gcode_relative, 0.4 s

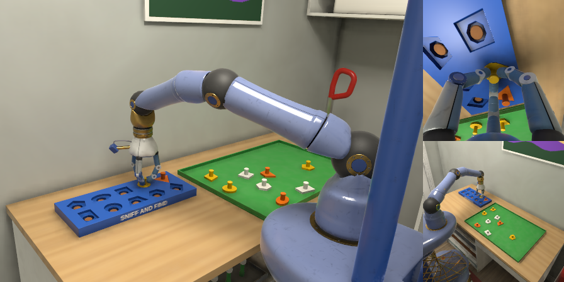R 668 145 46, 1 -1 -100, 61 -79 2, 14, tips 0 -14 146, 13 8 146, -13 8 147. Base. Camera -253 738 553, 68 -66 -32, -68 -73 5

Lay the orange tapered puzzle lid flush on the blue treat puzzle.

G91 G1 X0.0 Y-0.7 Z16.0 A0.0 B0.0 C0.0 S39.5
M100 (thumb) 0.0 -16.1 1.1
M100 (index) 13.5 7.5 1.0
M100 (middle) -13.2 7.6 0.8
